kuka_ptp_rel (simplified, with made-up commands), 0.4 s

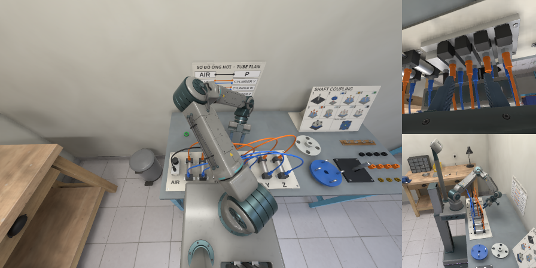R joints -38 61 -65 113 39 89 140, 374 -35 136, -66 17 -73, -24 -97 -1, 44. Torso joints 608. Base. Head 0 54. Camera -2 150 760, 58 0 -81, 0 -100 0

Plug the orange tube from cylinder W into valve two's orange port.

PTP_REL {A1 -2.94, A2 -7.16, A3 -8.56, A4 -7.30, A5 -1.26, A6 3.73, A7 3.86}
GRIP(53.4)
